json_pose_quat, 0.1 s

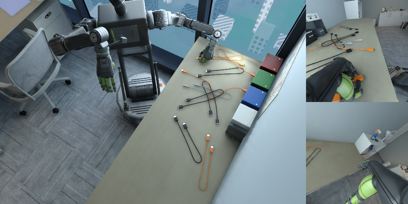R 501 -49 525, 0 0 -100, 100 0 0, 96, tips 15 -12 123, 21 106 124, 4 106 125, -13 107 122, -28 104 102. L 80 493 -2, -11 -49 -86, -98 19 2, 6, tips 18 -30 107, 18 -57 108, 7 -44 71, -10 -40 63, -21 -40 57. Base. Camera 1150 161 1526, -45 -3 -89, 10 99 -8
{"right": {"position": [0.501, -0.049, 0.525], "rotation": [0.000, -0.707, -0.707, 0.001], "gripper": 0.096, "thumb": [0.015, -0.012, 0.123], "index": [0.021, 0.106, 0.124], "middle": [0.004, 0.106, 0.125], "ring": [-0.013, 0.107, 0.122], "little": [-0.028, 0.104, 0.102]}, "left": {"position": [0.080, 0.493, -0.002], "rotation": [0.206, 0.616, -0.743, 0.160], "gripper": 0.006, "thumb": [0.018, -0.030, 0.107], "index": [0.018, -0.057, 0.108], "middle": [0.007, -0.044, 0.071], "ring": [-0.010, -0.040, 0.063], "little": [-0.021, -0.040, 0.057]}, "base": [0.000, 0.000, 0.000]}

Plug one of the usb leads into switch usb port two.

{"right": {"position": [0.500, -0.049, 0.525]}, "left": {"gripper": 0.000, "thumb": [0.018, -0.033, 0.104], "index": [0.020, -0.050, 0.105], "middle": [0.007, -0.044, 0.067], "ring": [-0.010, -0.040, 0.059], "little": [-0.021, -0.040, 0.054]}}
